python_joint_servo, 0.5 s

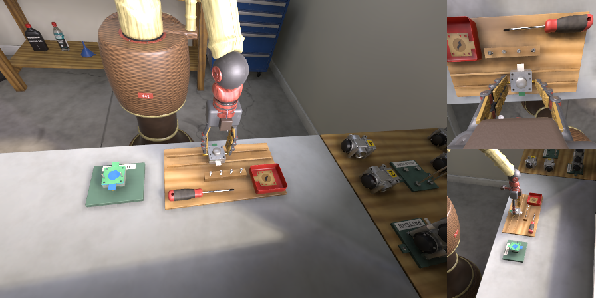R joints -29 25 32 90 0 32 25, 529 271 73, 1 0 -100, 7 -100 0, 68. Torso joints 263. Camera 952 172 601, -61 17 -77, 12 98 13
arm.servo_j([-0.498, 0.441, 0.565, 1.577, -0.007, 0.550, 0.436])
arm.gripper.move(0.068)
torso.move(0.263)

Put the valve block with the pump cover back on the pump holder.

arm.servo_j([-0.498, 0.470, 0.579, 1.564, -0.008, 0.516, 0.435])
